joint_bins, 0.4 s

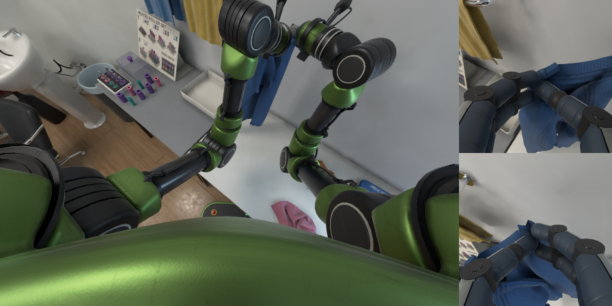R joints 4 32 142 38 -91 125, 603 -175 1321, 88 0 -47, -22 -88 -41, 0, tips 0 -6 145, 12 4 147, -12 5 145. L joints -35 44 123 10 -108 96, 605 -74 1320, 88 0 -47, -12 -97 -23, 0, tips 0 9 145, 12 -5 147, -12 -7 147. Torso joints 617. Base. Head 3 66. Camera 99 8 1599, 40 2 -92, 5 -100 0

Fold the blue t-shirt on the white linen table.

127 128 127 127 128 128 0 128 128 128 128 128 128 128 128 128 129 128 128 129 128 128 1 128 128 128 128 128 128 128 128 128 128 78 70 96 128 128
